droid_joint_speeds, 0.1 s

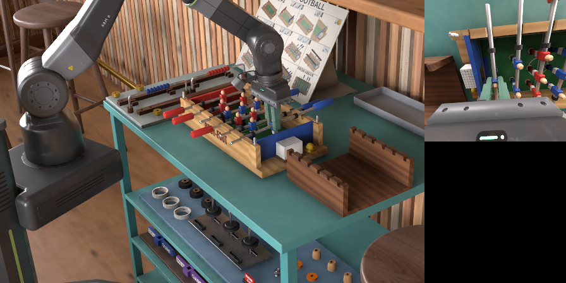R joints 36 49 80 2 46 162, 474 -376 88, 7 -3 -100, 33 94 0, 12. Torso joints 423. Base. Camera -849 -1341 897, 66 59 -46, 64 -77 -7

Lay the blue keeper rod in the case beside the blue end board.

[0.01, 0.02, 0.01, 0.00, -0.04, -0.01, 0.94, 0.000, 0.000, 0.000, 0.00]
